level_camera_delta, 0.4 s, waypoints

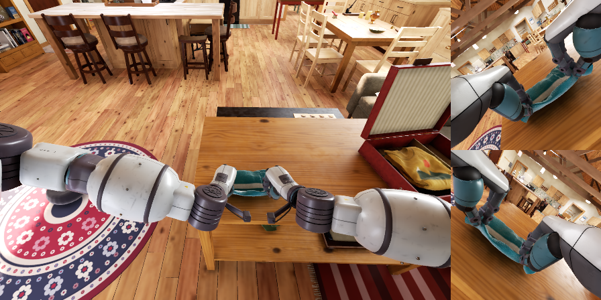R 162 598 397, -4 95 31, -18 -31 93, 0, tips 23 47 153, 32 64 155, 7 61 154. L 8 598 402, 4 95 31, -19 32 -93, 0, tips 23 -44 154, 31 -64 155, 6 -57 151. Base. Head 0 45. Camera 1449, 0 71 71, 100 0 0

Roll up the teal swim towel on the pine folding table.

R500506498502500499500t503535484i497477488m499489494 L500506498503500500500t503462483i497526488m500505497 B500500500
